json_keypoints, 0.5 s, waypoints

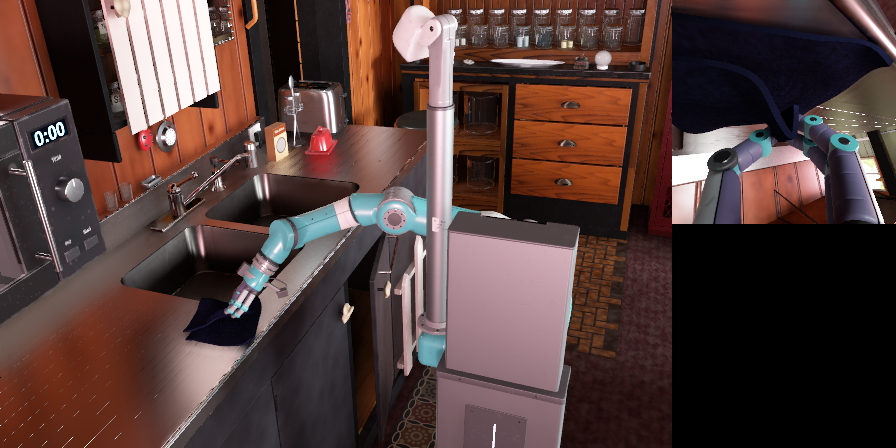R -180 621 957, -49 49 -72, -78 -61 12, 1, tips 0 -8 120, 10 8 122, -10 7 122. Camera -1278 -195 1839, 81 38 -45, 40 -91 -7
{"arm": {"points": [-121.0, 561.8, 1043.6, -171.3, 627.5, 956.1, -188.0, 614.6, 958.5], "thumb": [0.0, -7.9, 120.3], "index": [9.7, 8.0, 122.1], "middle": [-9.7, 7.4, 121.9]}}

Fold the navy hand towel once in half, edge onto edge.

{"arm": {"points": [-130.6, 554.5, 1062.5, -181.5, 619.7, 975.0, -197.2, 607.5, 977.3], "thumb": [0.0, 1.3, 116.0], "index": [9.7, 0.6, 118.9], "middle": [-9.7, -0.3, 118.8]}}
